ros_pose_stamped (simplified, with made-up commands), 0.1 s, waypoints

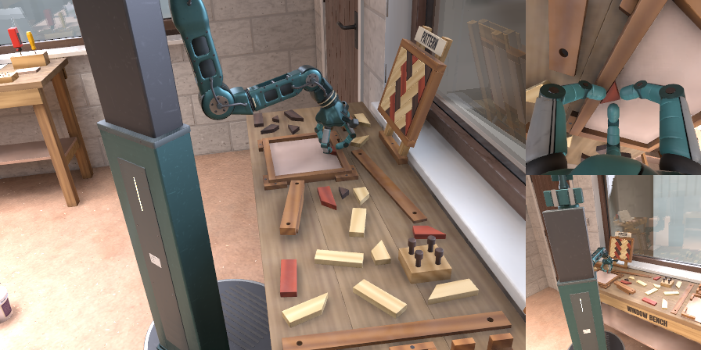R 374 -206 823, -1 6 -100, -71 71 5, 25, tips 0 -21 136, 18 10 137, -18 10 137. Base. Camera -709 -963 1479, 63 61 -48, 66 -75 -10
pose: {position: {x: 0.3744, y: -0.2060, z: 0.8233}, orientation: {x: -0.382, y: 0.924, z: 0.030, w: 0.006}}
gripper: {position: 0.0248}
thumb: {thumb_x: 0.0000, thumb_y: -0.0209, thumb_z: 0.1360}
index: {index_x: 0.0177, index_y: 0.0102, index_z: 0.1368}
middle: {middle_x: -0.0180, middle_y: 0.0104, middle_z: 0.1368}
base: {forward: 0.0000, left: 0.0000, turn_left: 0.000}

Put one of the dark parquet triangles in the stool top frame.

pose: {position: {x: 0.3743, y: -0.2060, z: 0.8232}, orientation: {x: -0.383, y: 0.923, z: 0.022, w: 0.005}}
gripper: {position: 0.0252}
thumb: {thumb_x: 0.0000, thumb_y: -0.0202, thumb_z: 0.1361}
index: {index_x: 0.0184, index_y: 0.0107, index_z: 0.1367}
middle: {middle_x: -0.0183, middle_y: 0.0102, middle_z: 0.1367}
base: {forward: 0.0006, left: 0.0000, turn_left: 0.001}
